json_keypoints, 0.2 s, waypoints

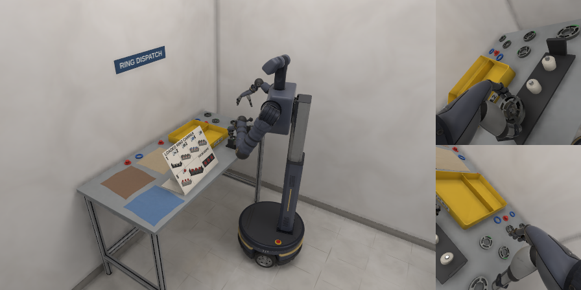R 359 -438 231, 0 0 -100, 100 0 0, 96, tips 15 -12 123, 21 106 124, 4 106 125, -13 107 122, -28 104 102. L 369 -159 69, 0 0 -100, -77 64 0, 64, tips 16 -7 125, 23 -85 126, 6 -86 125, -10 -43 56, -22 -42 51. Base. Camera -130 1869 1246, 26 -82 -51, -95 -30 0
{"right": {"points": [359.2, -437.8, 351.5, 301.1, -437.8, 231.5, 417.1, -437.7, 231.5], "thumb": [14.9, -12.0, 123.1], "index": [21.1, 105.6, 124.2], "middle": [3.9, 106.3, 125.3], "ring": [-12.6, 106.7, 121.6], "little": [-28.2, 104.3, 102.2]}, "left": {"points": [369.4, -158.8, 188.5, 337.3, -132.1, 68.5, 401.5, -185.5, 68.5], "thumb": [16.0, -6.9, 124.7], "index": [23.3, -85.0, 125.5], "middle": [6.3, -85.8, 125.5], "ring": [-10.2, -42.8, 55.7], "little": [-21.8, -41.8, 50.7]}, "base": [0.0, 0.0, 0.000]}

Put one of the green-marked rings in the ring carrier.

{"right": {"points": [358.9, -437.8, 351.5, 301.0, -437.8, 231.5, 417.0, -437.8, 231.6]}, "left": {"points": [369.6, -159.0, 183.6, 343.1, -137.0, 63.6, 396.1, -181.0, 63.6], "thumb": [16.4, -25.0, 123.6], "index": [22.3, -76.6, 125.3], "middle": [6.4, -76.3, 124.2], "ring": [-10.4, -43.0, 55.3], "little": [-21.4, -41.8, 50.8]}}
